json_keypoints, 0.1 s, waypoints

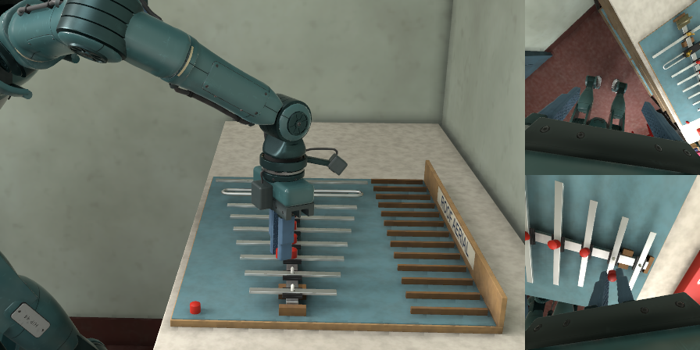R 279 -578 83, -1 1 -100, -24 -97 -1, 15. L 352 -10 337, 0 0 -100, 0 -100 0, 110. Base. Camera -374 -1314 564, 60 72 -34, 77 -64 0
{"right": {"points": [279.7, -579.4, 203.1, 282.8, -561.3, 83.3, 274.7, -594.8, 83.0]}, "left": {"points": [352.3, -9.9, 456.5, 352.3, -75.0, 336.6, 352.3, 55.0, 336.5]}, "base": [0.0, 0.0, 0.000]}

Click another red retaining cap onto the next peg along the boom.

{"right": {"points": [294.0, -588.7, 199.2, 295.9, -578.3, 79.3, 291.2, -597.7, 79.2]}, "left": {"points": [352.2, -9.8, 456.6, 352.1, -74.9, 336.6, 352.1, 55.1, 336.5]}, "base": [0.4, -0.3, 0.000]}
